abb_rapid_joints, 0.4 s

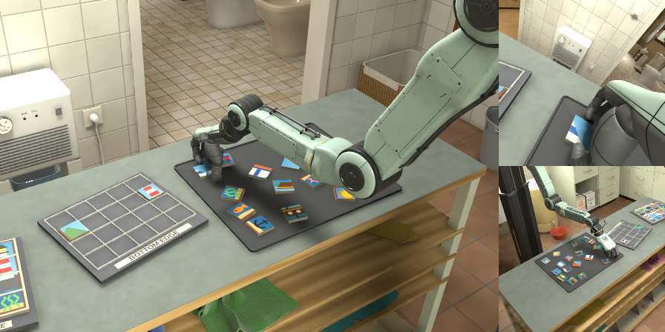R joints 17 19 72 -3 -53 17, 701 -166 8, 6 11 -99, 87 -50 0, 29, tips 22 23 128, 22 90 130, 8 52 89, -14 48 80. Torso joints 742. Base. Camera -22 860 891, 41 -71 -57, -85 -52 4
MoveAbsJ [16.5,19.2,71.6,-3.1,-53.2,16.8], vmax, fine, tool0;
g_MoveTo 29.4;
Set_thumb [21.9,22.6,128.5];
Set_index [21.9,89.7,130.0];
Set_middle [8.1,52.5,89.2];
Set_ring [-13.6,48.3,79.7];
Set_torso [742.4];
Set_base [0.0,0.0,0.0];

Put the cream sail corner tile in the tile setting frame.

MoveAbsJ [16.3,19.3,71.6,-3.3,-53.4,17.1], vmax, fine, tool0;
g_MoveTo 22.5;
Set_thumb [21.9,27.6,128.5];
Set_index [21.9,84.7,130.0];
Set_middle [8.1,52.8,88.4];
Set_ring [-13.6,48.5,79.5];
